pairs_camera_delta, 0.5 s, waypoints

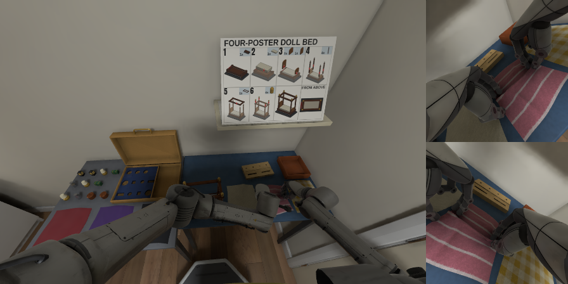R 394 296 791, -7 71 70, -15 -70 69, 0, tips 18 47 133, 26 59 135, 6 57 134, -11 46 61. L 263 308 778, 7 71 70, -16 70 -70, 31, tips 15 -27 134, 26 -74 136, 6 -74 135, -11 -43 71. Base. Head -4 45. Camera 785, 0 -71 -71

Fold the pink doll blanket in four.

R: position x=+0 y=+4 z=+2 rotation rx=-0.3 ry=+0.0 rz=+0.0 thumb thumb_x=+2 thumb_y=+18 thumb_z=-8 index index_x=-2 index_y=-10 index_z=-4 middle middle_x=+0 middle_y=-8 middle_z=-4 ring ring_x=+0 ring_y=+0 ring_z=+0 | L: position x=+0 y=+4 z=+1 rotation rx=-0.1 ry=+0.0 rz=+0.0 grip=-23 thumb thumb_x=+2 thumb_y=-18 thumb_z=-5 index index_x=-1 index_y=+10 index_z=-3 middle middle_x=+0 middle_y=+7 middle_z=-2 ring ring_x=+0 ring_y=+0 ring_z=-3 | base forward=+0 left=+0 turn_left=+0.0
